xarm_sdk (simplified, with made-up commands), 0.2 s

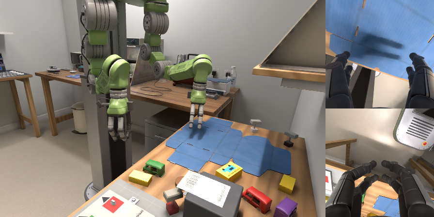R 268 -296 847, 10 -7 -99, -34 94 -10, 10, tips 18 -14 147, 18 12 147, -18 12 147, -18 -11 147. L 434 22 845, -2 -2 -100, 38 -92 1, 126, tips 18 74 147, 18 -74 147, -18 -74 147, -18 74 147. Base. Camera 732 -762 1199, -49 80 -34, 85 53 3
right.set_servo_cartesian([267.5, -296.3, 846.9, -174.4, 3.9, -159.9])
right.set_gripper_position(65)
right.move_thumb(18.4, -14.0, 147.0)
right.move_index(18.4, 11.6, 147.1)
right.move_middle(-18.4, 11.6, 147.2)
right.move_ring(-18.4, -10.8, 147.2)
left.set_servo_cartesian([433.7, 21.8, 844.8, 179.4, 1.6, 22.6])
left.set_gripper_position(850)
left.move_thumb(18.4, 74.0, 146.6)
left.move_index(18.4, -74.1, 146.5)
left.move_middle(-18.4, -74.1, 146.5)
left.move_ring(-18.4, 74.1, 146.5)
base.move(0.0, 0.0, 0.0)

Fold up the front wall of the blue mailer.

right.set_gripper_position(0)
right.move_thumb(18.4, -8.0, 146.0)
right.move_index(18.4, 5.6, 146.1)
right.move_middle(-18.4, 5.6, 146.2)
right.move_ring(-18.4, -4.8, 146.2)
left.set_servo_cartesian([433.6, 22.0, 844.9, 179.4, 1.6, 22.6])
base.move(-0.1, 0.0, 0.0)
